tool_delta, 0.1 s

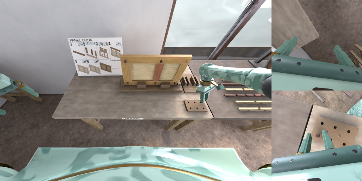R 473 552 310, 25 87 -44, -87 0 -49, 32. L -496 348 181, 0 100 0, -71 1 -71, 108. Base. Head 0 55. Camera 611, 0 82 57, 100 0 0

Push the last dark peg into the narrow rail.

R494501510500500500500 L500500500 B500500500
